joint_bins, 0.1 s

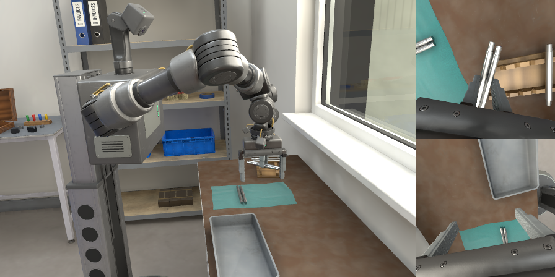R joints 116 23 -120 108 -65 17 76, 507 -185 165, 0 0 -100, -99 -12 0, 110. L joints 101 21 -119 93 -63 15 135, 534 181 64, -9 -5 -99, 44 89 -9, 23. Torso joints 703. Base. Camera 447 -1153 581, -10 95 -29, 99 9 -5

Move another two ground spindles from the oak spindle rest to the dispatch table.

128 128 128 128 128 128 128 255 127 120 129 125 129 134 112 0 128 128 128 128
